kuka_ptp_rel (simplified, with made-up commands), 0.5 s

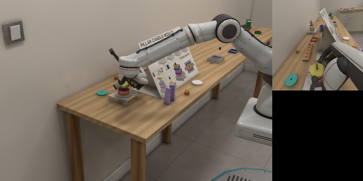R joints -36 45 70 -82 99 140, 738 214 81, 61 -17 -78, -26 -97 1, 33, tips 22 29 161, 22 103 162, 9 64 89, -15 61 80, -31 60 72. Torso joints 404. Base. Camera -20 1462 744, 44 -79 -43, -88 -48 0

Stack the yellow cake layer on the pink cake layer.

PTP_REL {A1 0.01, A2 1.47, A3 0.55, A4 0.58, A5 -1.62, A6 2.17}
GRIP(17.6)
